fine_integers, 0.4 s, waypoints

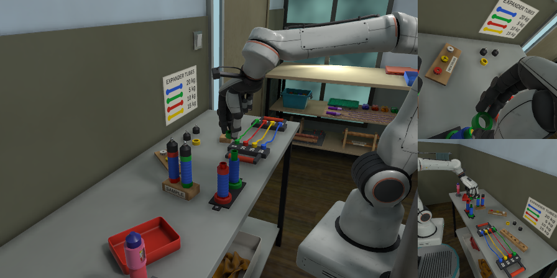R 458 133 209, 2 1 -100, 85 -52 1, 26, tips 21 40 176, 34 86 178, 9 89 177, -15 60 80, -31 60 72. Base. Camera -73 828 567, 61 -68 -41, -75 -66 -1
45796,13269,20879,27388,15362,316,2627,2077,3972,17648,3389,8579,17842,852,8880,17728,-1450,6014,8005,-3113,5957,7239,0,0,0

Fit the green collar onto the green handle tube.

45369,12038,16650,27487,15052,216,1125,2217,5028,17438,3264,7858,17647,851,8536,17644,-1484,6057,7993,-3032,5931,7276,-6,5,-1
